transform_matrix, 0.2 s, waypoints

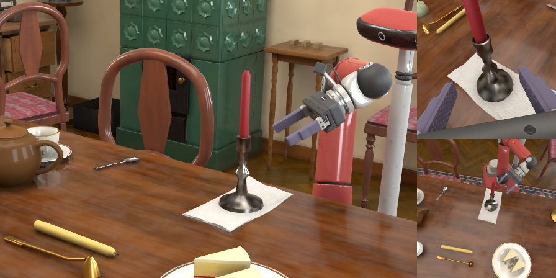R 368 -114 162, 35 -79 -50, -91 -41 0, 80. Camera 1806 -10 607, -93 -18 -31, -20 98 3
matrix: 0.201 -0.913 0.355 0.368 -0.454 -0.408 -0.793 -0.114 0.868 -0.002 -0.496 0.162; gripper: 0.080

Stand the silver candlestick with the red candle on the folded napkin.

matrix: 0.202 -0.913 0.354 0.368 -0.455 -0.407 -0.792 -0.114 0.867 -0.001 -0.498 0.163
